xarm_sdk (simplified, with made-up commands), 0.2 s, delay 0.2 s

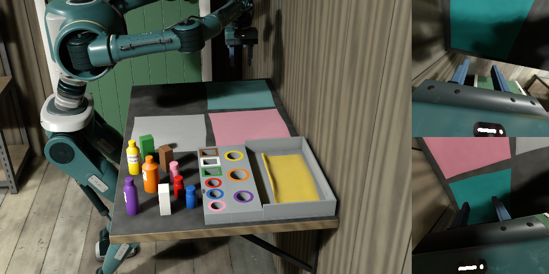R 553 -22 987, 0 1 -100, -100 7 0, 51. L 570 168 989, 0 0 -100, -100 6 0, 50. Base. Camera 270 -1605 1608, 8 86 -50, 99 -11 -3
right.set_servo_cartesian([552.8, -22.3, 987.3, 179.7, 0.4, -93.9])
right.set_gripper_position(392)
left.set_servo_cartesian([569.8, 167.9, 989.0, -179.9, -0.2, -93.4])
left.set_gripper_position(388)
base.move(0.0, 0.0, 0.0)

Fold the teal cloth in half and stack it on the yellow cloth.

right.set_servo_cartesian([552.0, -24.1, 934.3, 179.7, 0.4, -93.9])
left.set_servo_cartesian([568.2, 166.6, 935.8, -179.8, -0.3, -93.3])
base.move(0.0, -0.1, 0.0)
